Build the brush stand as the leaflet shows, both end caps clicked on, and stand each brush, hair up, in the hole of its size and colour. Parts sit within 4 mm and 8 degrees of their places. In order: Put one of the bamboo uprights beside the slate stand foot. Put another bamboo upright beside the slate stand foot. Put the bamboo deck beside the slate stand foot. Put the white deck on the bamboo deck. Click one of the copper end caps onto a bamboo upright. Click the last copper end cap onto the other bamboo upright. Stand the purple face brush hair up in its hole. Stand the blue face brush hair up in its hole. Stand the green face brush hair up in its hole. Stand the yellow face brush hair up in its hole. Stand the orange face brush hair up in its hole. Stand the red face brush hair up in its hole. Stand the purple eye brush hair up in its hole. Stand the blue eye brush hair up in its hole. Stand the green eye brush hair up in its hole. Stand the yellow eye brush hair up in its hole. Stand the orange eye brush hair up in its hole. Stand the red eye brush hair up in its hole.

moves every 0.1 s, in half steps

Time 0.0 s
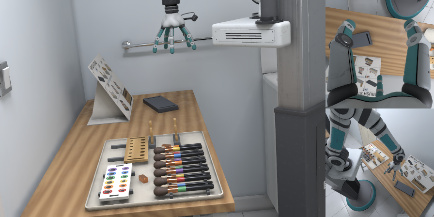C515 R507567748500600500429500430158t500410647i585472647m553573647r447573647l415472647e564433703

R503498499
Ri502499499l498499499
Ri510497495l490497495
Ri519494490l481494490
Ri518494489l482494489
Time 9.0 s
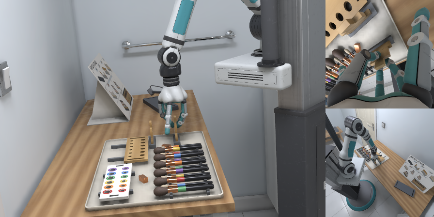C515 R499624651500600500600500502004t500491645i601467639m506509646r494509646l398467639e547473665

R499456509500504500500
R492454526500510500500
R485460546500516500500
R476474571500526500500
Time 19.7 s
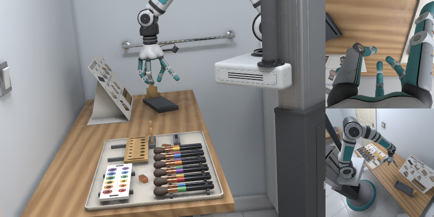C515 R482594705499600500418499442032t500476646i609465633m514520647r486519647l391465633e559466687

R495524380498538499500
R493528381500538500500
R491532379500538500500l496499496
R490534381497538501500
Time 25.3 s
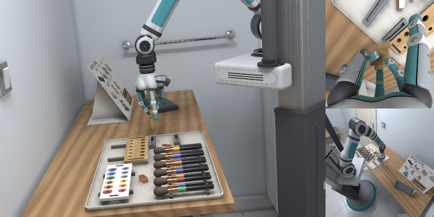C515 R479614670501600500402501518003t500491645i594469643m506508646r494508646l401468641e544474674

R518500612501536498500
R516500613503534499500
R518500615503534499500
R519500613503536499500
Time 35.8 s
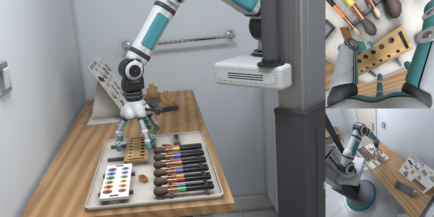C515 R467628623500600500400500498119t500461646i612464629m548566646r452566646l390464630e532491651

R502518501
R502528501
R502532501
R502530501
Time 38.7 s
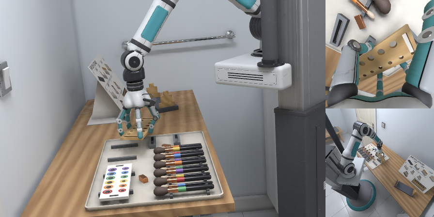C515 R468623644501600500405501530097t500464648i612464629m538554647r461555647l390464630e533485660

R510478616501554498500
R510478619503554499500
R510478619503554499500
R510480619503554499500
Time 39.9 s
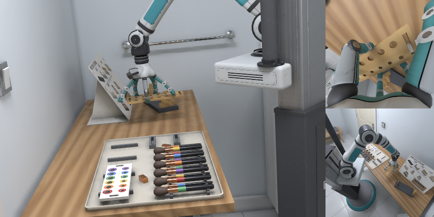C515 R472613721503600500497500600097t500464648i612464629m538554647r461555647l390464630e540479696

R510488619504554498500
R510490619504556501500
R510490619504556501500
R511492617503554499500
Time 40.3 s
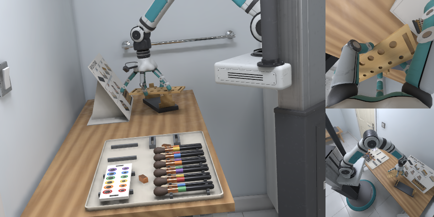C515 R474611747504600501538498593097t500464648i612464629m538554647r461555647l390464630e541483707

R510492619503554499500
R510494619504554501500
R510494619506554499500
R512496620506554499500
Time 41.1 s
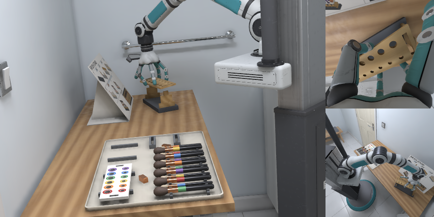C515 R477612795506600501591495540097t500464648i612464629m538554647r461555647l390464630e540501730

R506516548502522501500
R503514524502512501500
R503512509
hold
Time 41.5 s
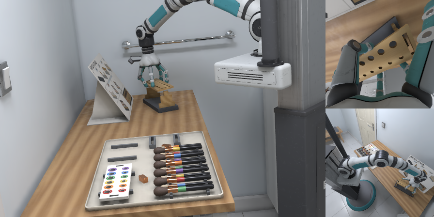C515 R477615800505600501594494533097t500464648i612464629m538554647r461555647l390464630e539507734

hold
hold
hold
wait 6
R503498499501502503500
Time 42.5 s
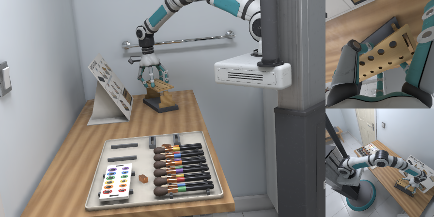C515 R477615800505600502594495533097t500464648i612464629m538554647r461555647l390464630e539507734

R504496501498502506500
R506496499
R505500496
R502504497
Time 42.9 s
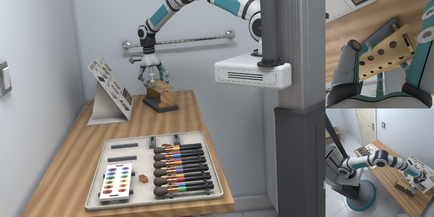C515 R477616800503600501594497533097t500464648i612464629m538554647r461555647l390464630e540506735

R501506498
R503508499
R503508499
R503508499
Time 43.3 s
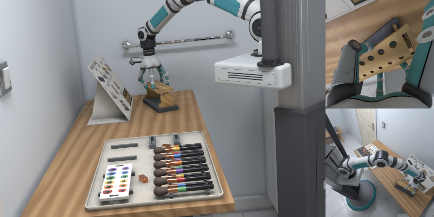C515 R477618800503600501594497533097t500464648i612464629m538554647r461555647l390464630e539507735

R503508499
R503508499
R503508499
R503508499
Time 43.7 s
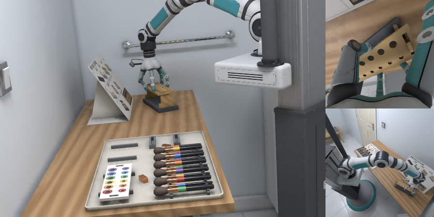C515 R477620800503600501594497533097t500464648i612464629m538554647r461555647l390464630e539508735

R503508499
R503508499
R503506499
R507502500
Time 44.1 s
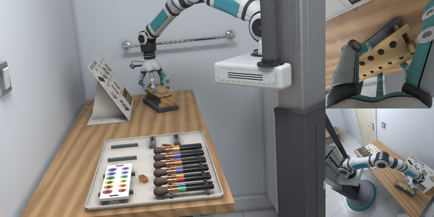C515 R477622800503600501594497533097t500464648i612464629m538554647r461555647l390464630e539509736

R509500501
R509500501498500503500
R504500501498500506500
R504502501498500506500
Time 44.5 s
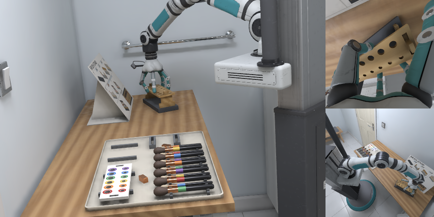C515 R478623800500600500595500533097t500464648i612464629m538554647r461554647l390464630e540509736

R503504499498500506500
R503508499498500506500
R503508499
R503508499
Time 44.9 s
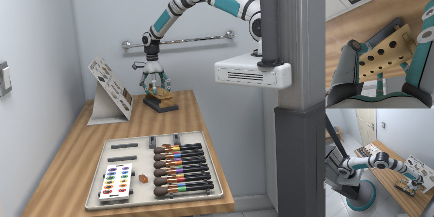C515 R478625800497600499594503533097t500464648i612464629m538554647r461554647l390464630e540509737

R501508498
R501508498
R503506499
R502506501
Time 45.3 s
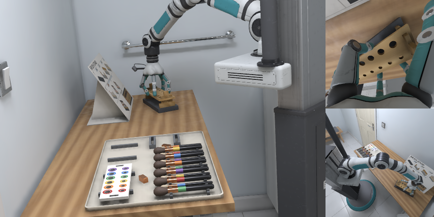C515 R478627800497600499594503533097t500464648i612464629m538554647r461554647l390464630e540510737

R502508501
R503508499
R504508498
R503508499
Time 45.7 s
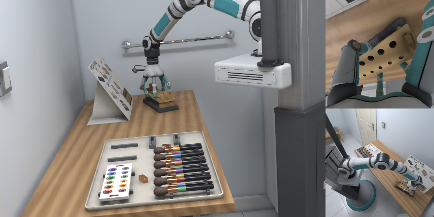C515 R478629800497600499594503533097t500464648i612464629m538554647r461554647l390464630e539511738

R503508499
R503504499
hold
hold
Rt500491500m505507500r495507500
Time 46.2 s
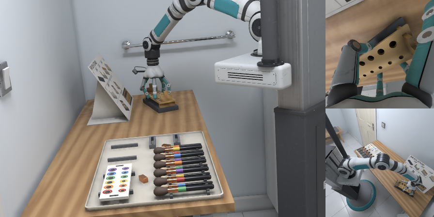C515 R478630800497600499594503533097t500464648i612464629m538554647r461555647l390464630e539512738

Rt500484499m507509499r493509499
Rt500481498m508511498r492511498
Rt500491499m506508499r494508499
Rt500504500m504505500
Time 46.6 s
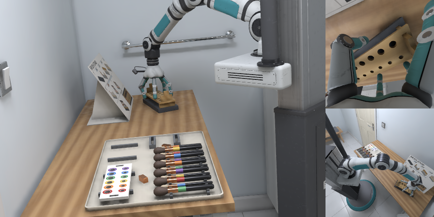C515 R478630800497600499594503533127t500447647i612464629m547566646r452566646l390464630e539512738

Rt500509500
Rt500508500m501500501r500500501
hold
Rt500502500m500499500
Rr500499500
hold
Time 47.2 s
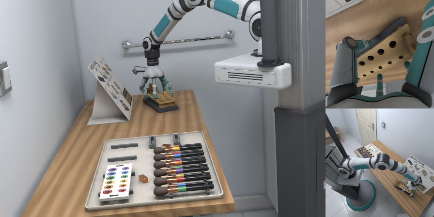C515 R478630800497600499594503533122t500457647i612464629m548566647r452566647l390464630e539512738

hold
R503488499
R503474499
R503454499
R502440497
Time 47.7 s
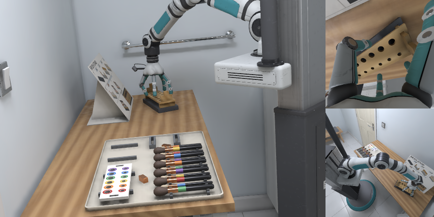C515 R478625800497600499594503533122t500457647i612464629m548566647r452566647l390464630e540509737

R500432486500496500500
R497434469500490500500
R497446442498480499500
R494462418498472499500
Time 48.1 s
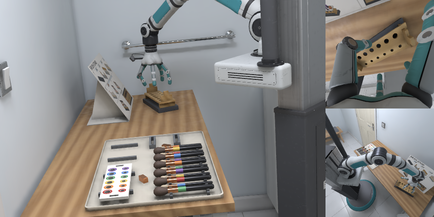C515 R478612793497600499592503540122t500457647i612464629m548566647r452566647l390464630e542499731

R491480394500464500500
R489492378500460500500
R489496371500458500500
R488496373499458502500
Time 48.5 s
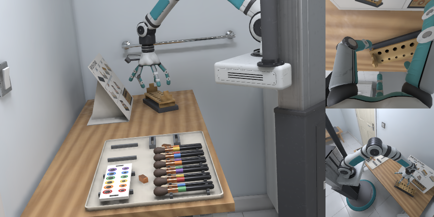C515 R475610772498600499579503561122t500457647i612464629m548566647r452566647l390464630e543487719

R490498374497458501500
R490498374498458499500
R490498374500458500500
R491500372499458502500
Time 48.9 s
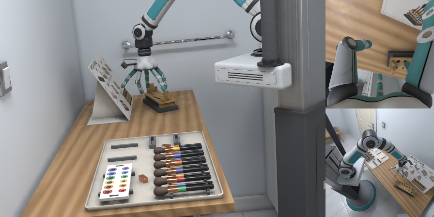C515 R472610741498600498553502585122t500457647i612464629m548566647r452566647l390464630e542481706

R491500372499458502500
R488500373499458502500
R488500373498458499500
R490502374498458499500
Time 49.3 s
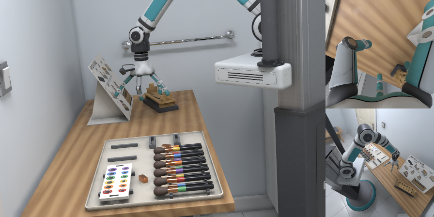C515 R470610713499600498523503597122t500457647i612464629m548566647r452566647l390464630e542477694

R490504374499458502500
R490504374499458502500
R490502374499458502500
R490504374500458500500
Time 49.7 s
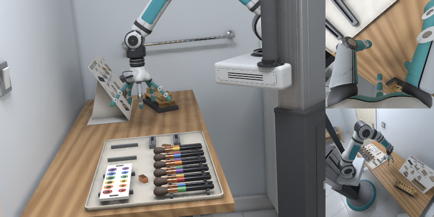C515 R467612686499600498492502600122t500457647i612464629m548566647r452566647l390464630e540477682

R489504371500458500500
R489506371497458501500
R490506374497458501500
R490506374499458502500
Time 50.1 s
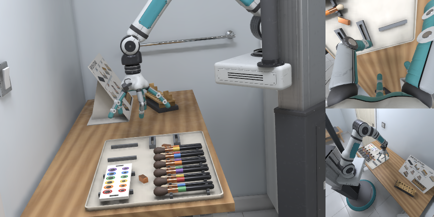C515 R465613658500600498461502592122t500457647i612464629m548566647r452566647l390464630e538479670

R488506373499458502500
R490508374499458502500
R490508374500458500500
R488508373500458500500
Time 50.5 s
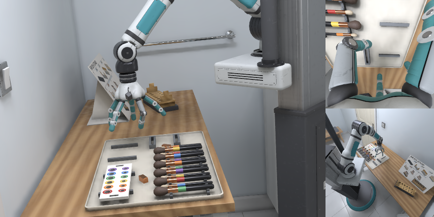C515 R462615630500600498434502575122t500457647i612464629m548566647r452566647l390464630e535485657

R490510374499458502500
R490510374499458502500
R489510376499458502500
R489512376499458502500
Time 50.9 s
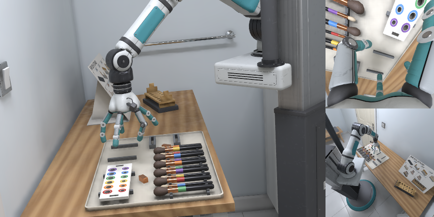C515 R460618603501600499414501551122t500457647i612464629m548566647r452566647l390464630e532495644

R489512376499458502500
R489512376500458500500
R490512381500460500500
R491512389499464502500
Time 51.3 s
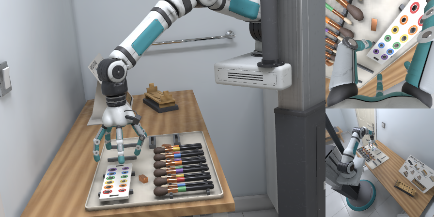C515 R457621576501600500402501522122t500457647i612464629m548566647r452566647l390464630e530511630

R491514404499468502500
R494516421499472502500
R495520443499480502500
R496520463499488502500
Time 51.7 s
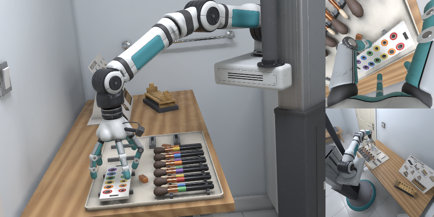C515 R456625558500600500400500501122t500457647i612464629m548566647r452566647l390464630e529529622

R498520482499494502500
R502514494
R503506502
hold
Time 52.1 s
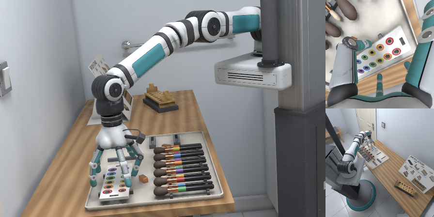C515 R455628556500600500400500499122t500457647i612464629m548566647r452566647l390464630e529535620

hold
R502498501
hold
R503504502
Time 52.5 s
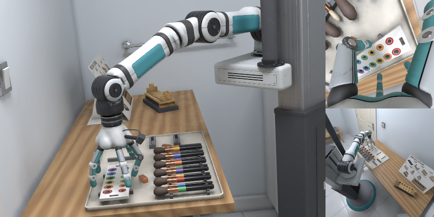C515 R455628555500600500400500499122t500457647i612464629m548566647r452566647l390464630e529536620

R502510504
R502520504
R502530504
R502532504
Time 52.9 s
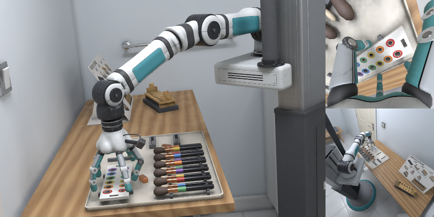C515 R455633556500600500400500499122t500457647i612464629m548566647r452566647l390464630e529539620

R502526504
R502514504
hold
hold
